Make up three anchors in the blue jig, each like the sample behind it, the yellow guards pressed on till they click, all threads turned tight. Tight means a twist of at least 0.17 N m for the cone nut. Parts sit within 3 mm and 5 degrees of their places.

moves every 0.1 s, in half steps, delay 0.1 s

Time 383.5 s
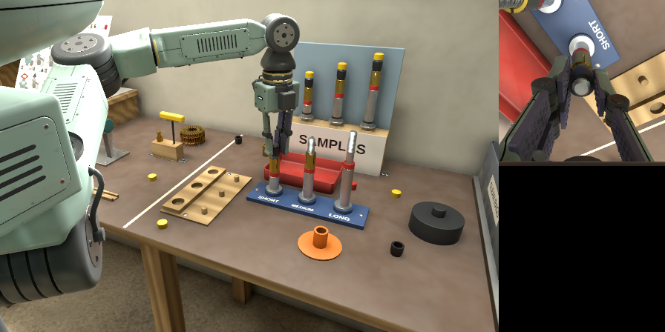C529 R510585431500600500405500468021e425537404

R501506498498626499500
R501506498498628499500
R501506498500626500500
R501506498500628500500e502502501
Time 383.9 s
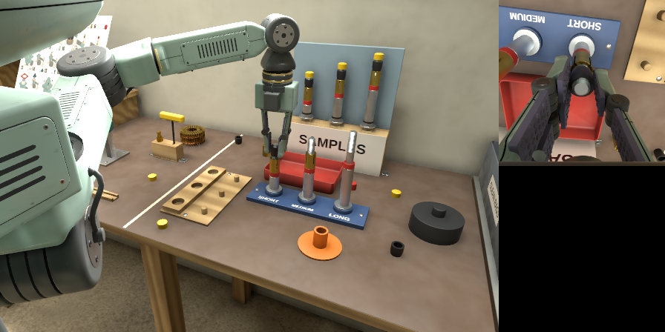C529 R510585431500600500415500553021e426541405

R500506500497626500500
R500508500497626500500
R500506500497626500500e499510502
R501506498498626499500e501492498
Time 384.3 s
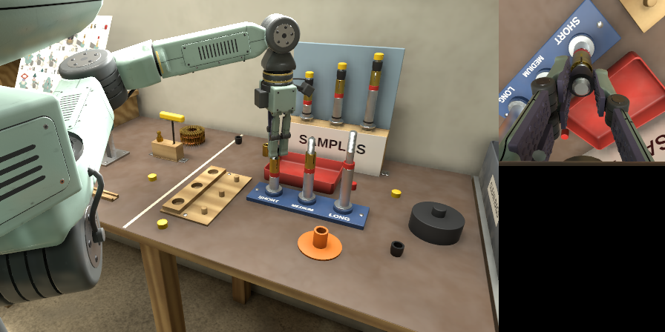C529 R510585431500600500486500599021e426541405

R501506498498628499500
R501506498497628500500
R500506500497626500500e503508503
R500506500497628500500e501492498
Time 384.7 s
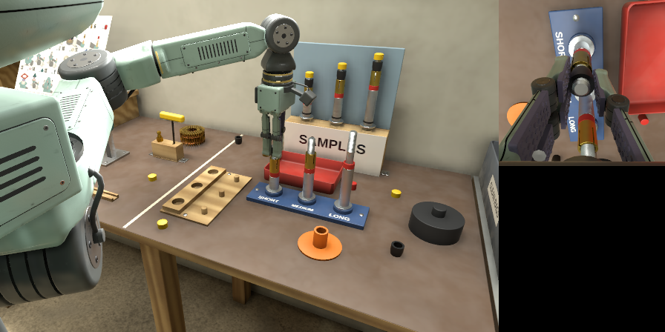C529 R511585431500600500567500574021e426541405

R500506500498630499500
R500506500500628500500
R500506500500628500500e502502501
R500506500500626500500e501490498
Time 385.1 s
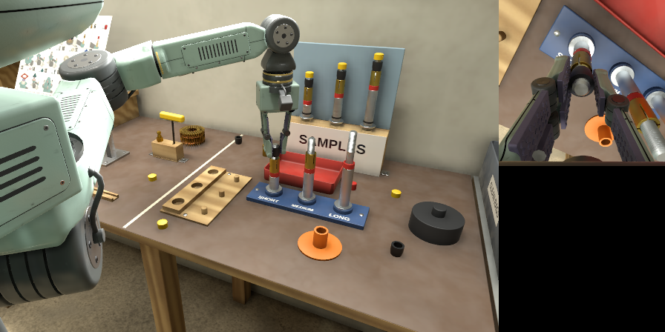C529 R510585431500600500600500494021e426541405

R500506500498626499500
R500506500498628499500
R500504500500618500500
R501504498500578500500
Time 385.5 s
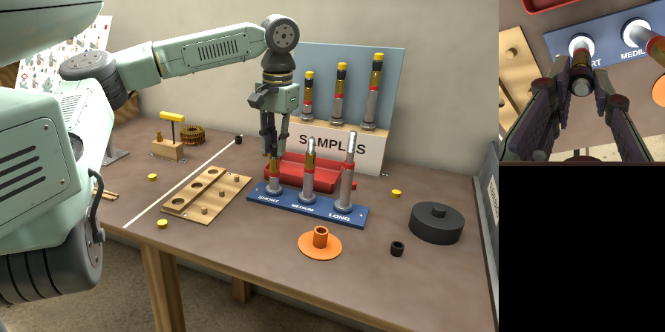C529 R510585431500600500560500420021e426543406

R500504500500534500500
hold
hold
R500502500500490500510
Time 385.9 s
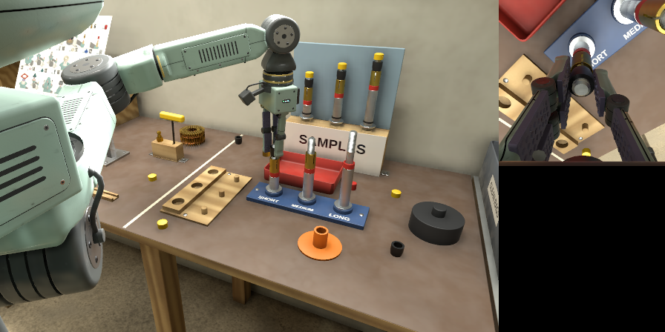C529 R510585431500600500539500408021e426543406

R500500500500476500500
R500500500500440500500
R500498500500406500500
R500498500500386500500
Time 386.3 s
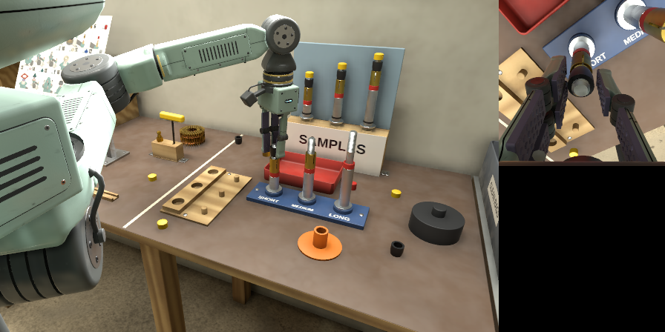C529 R510585431500600500564500423032e426542405

R500498500500384500500
R500500500500380500500
R500500500500380500500
R500500500500380500500
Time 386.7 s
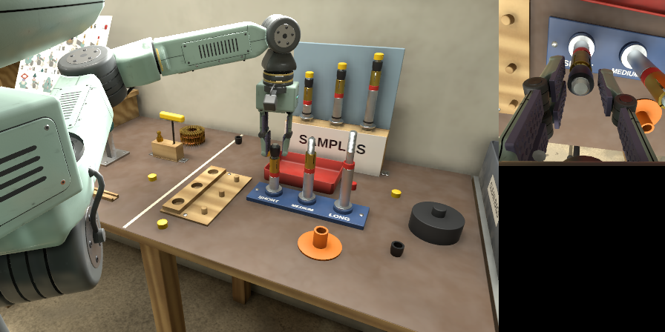C529 R511585431500600500600500494032e426537404

R500500500500382500500
R500498500500382500500
R500500500500380500500e499468489
R500500500502380501500
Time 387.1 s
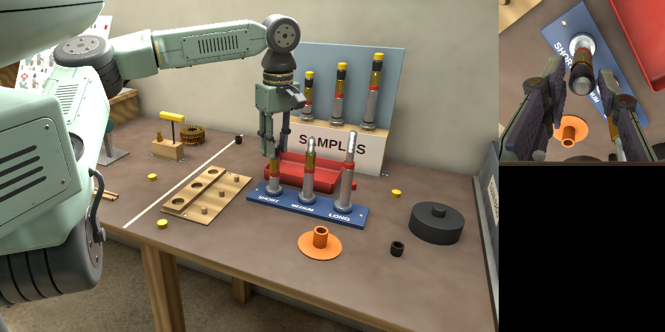C529 R511585431500600499571500570032e425532403

R500500500502382501500e500492497
R500500500500380500500
R500500500501382498500
R500500500502380501500e500502500
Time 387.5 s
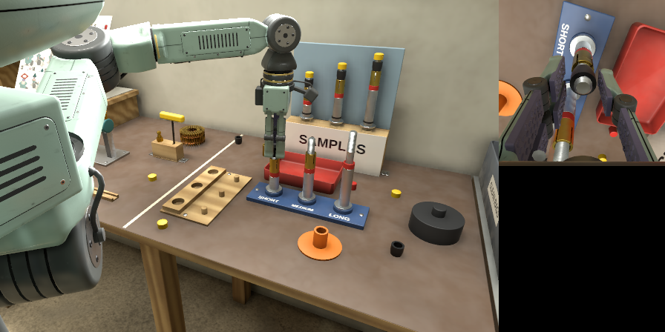C529 R510585431500600499495501600032e425529401

R500498500502382501500
R502502501500382500500e500502500
R500500500500382500500e499504502
R500500500500382500500
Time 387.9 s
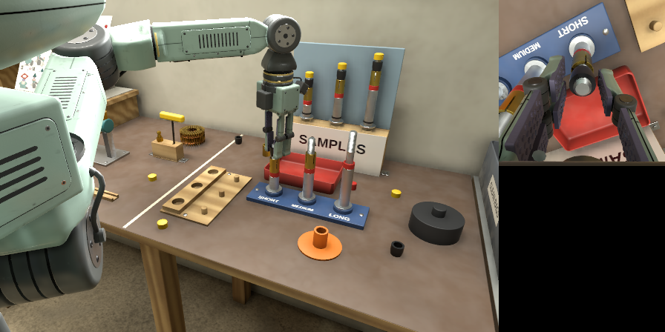C529 R511585431500600500422500563032e426530402

R500500500500384500500e499502502
R500500500502382501500e499504502
R500500500500382500500
R500500500500380500500e502504501
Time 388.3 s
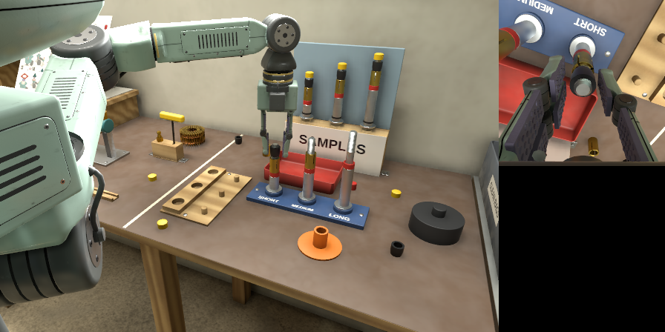C529 R510585431500600500401500485032e425530402

R500498500500382500500
R500502500502382501500e501496498
R500500500502380501500e503504503
R500500500500382500500
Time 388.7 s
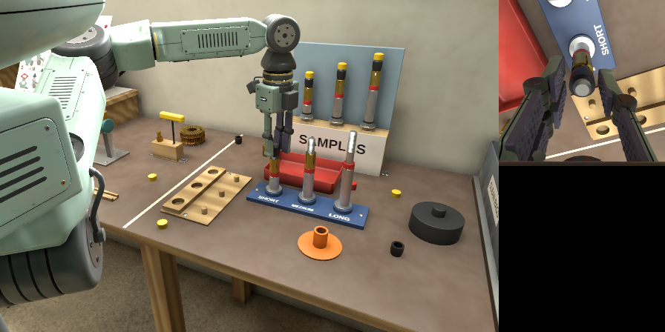C529 R510585431500600500445500417032e426530402

R500500500500390500500
R500500500500428500500
R501500498500470500500
hold
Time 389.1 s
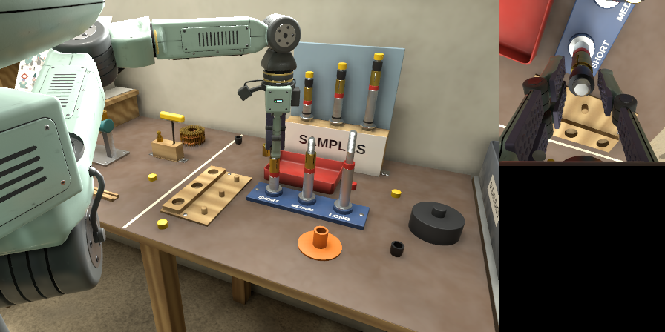C529 R511585431500600500504500400032e426527401

hold
R500498500500510500468
R500500500500524500500
R500500500500560500500
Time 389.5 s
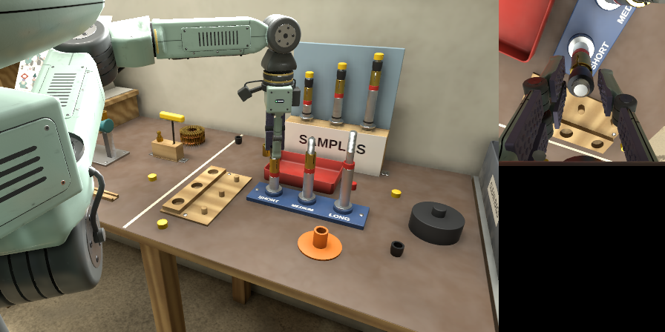C529 R511585431500600500500500400029e426528401

R500500500500594500500e498530511
R500500500500614500500
R500502500498618499500
R500502500500620500500
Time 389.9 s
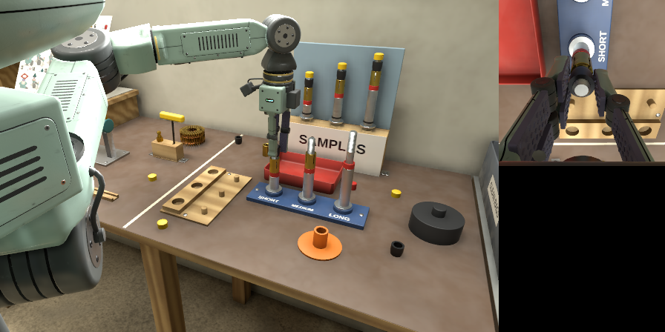C529 R511585431500600500439500421022e425534403

R500502500500618500500
R500504500500620500500
R500504500498618499500
R500504500498620499500
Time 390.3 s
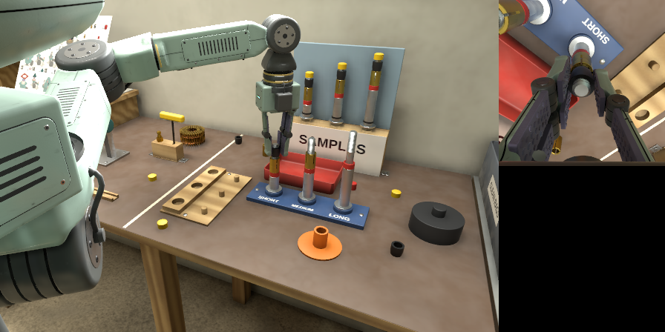C529 R510585431500600500400500492021e426538404

R502506501498618499500
R501506498498618499500
R501506498498620499500e497502500
R501508498498618499500
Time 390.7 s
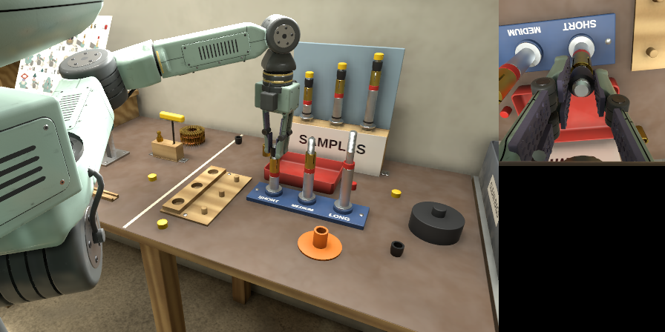C529 R510585431500600500427500568021e426541405

R500508500498620499500
R500508500498620499500e500512503
R501508498498618499500e501492498
R501508498498620499500e498494499
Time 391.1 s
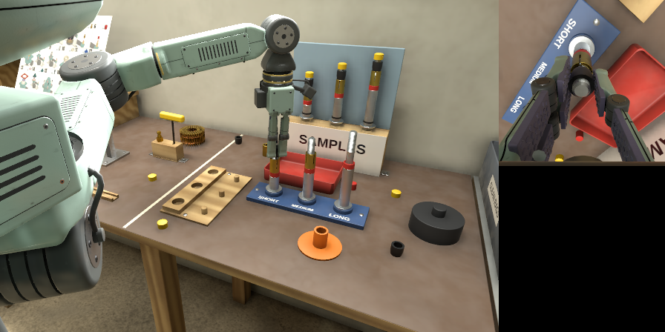C529 R510585431500600500501500600021e426541405

R501508498498620499500
R501508498497620500500
R501508498499618502500e503498500
R501508498500620500500e497494497
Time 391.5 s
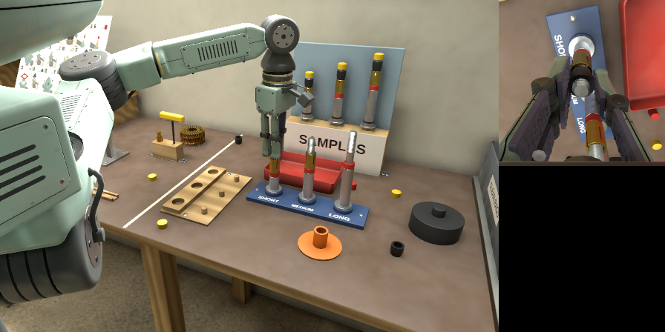C529 R510585431500600500575500566021e426541405

R500508500498620499500e497504500
R500506500497618500500
R500506500497618500500e498496499
R501506498498620499500
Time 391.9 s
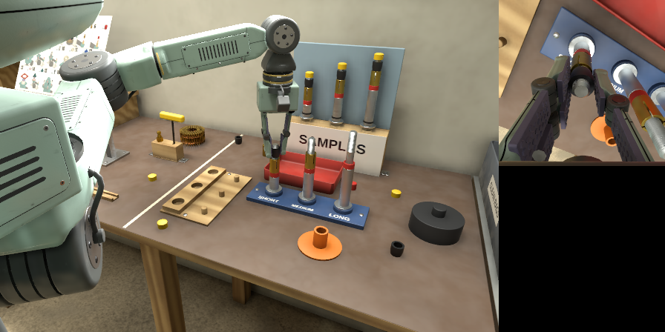C529 R510585431500600500599500489021e426541405

R500506500498620499500
R500506500498620499500
R500506500498612499500
R501506498498574499500
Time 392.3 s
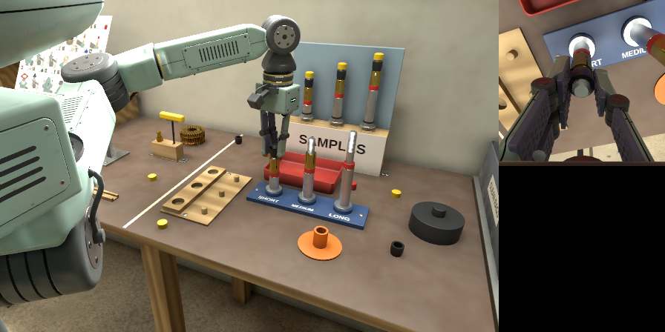C529 R510585431500600500558500419021e426544406

hold
hold
hold
R500502500500490500510
